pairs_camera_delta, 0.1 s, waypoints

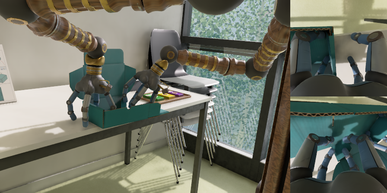R -62 32 1260, -60 79 12, -80 -59 -12, 44, tips 0 -33 178, 33 0 179, 1 30 178, -33 0 179. L -220 87 1085, -12 98 17, -6 17 -98, 106, tips 0 65 179, 70 1 179, 1 -61 178, -64 0 179. Base. Camera 1128, 6 -97 -24

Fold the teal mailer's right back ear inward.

R: position x=-13 y=-1 z=+3 rotation rx=+1.1 ry=-0.1 rz=-0.6 grip=+2 index index_x=+0 index_y=+0 index_z=+0 middle middle_x=+0 middle_y=+2 middle_z=+1 ring ring_x=+0 ring_y=+0 ring_z=+0 | L: position x=-5 y=+13 z=-1 rotation rx=-0.6 ry=-0.9 rz=+2.0 grip=-2 thumb thumb_x=+0 thumb_y=+0 thumb_z=+0 index index_x=-14 index_y=-5 index_z=+0 middle middle_x=+1 middle_y=+3 middle_z=+1 ring ring_x=+0 ring_y=+0 ring_z=+0 | base forward=+0 left=+0 turn_left=+0.0
